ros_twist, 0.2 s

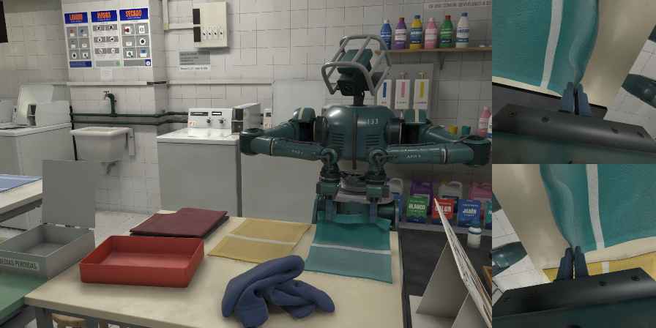R 400 -57 906, 3 0 -100, 100 0 3, 5. L 396 86 908, 4 0 -100, -100 -2 -4, 5. Base. Camera 1801 116 1397, -93 -31 -22, -31 95 -2

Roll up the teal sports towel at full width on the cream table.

right_twist: {linear: {x: -0.084, y: 0.000, z: -0.078}, angular: {x: 0.01, y: 0.25, z: 0.00}}
right_gripper: {position: 0.000}
left_twist: {linear: {x: -0.084, y: 0.001, z: -0.076}, angular: {x: 0.00, y: 0.24, z: 0.00}}
left_gripper: {position: 0.000}
cmd_vel: {linear: {x: 0.000, y: 0.000}, angular: {z: 0.00}}
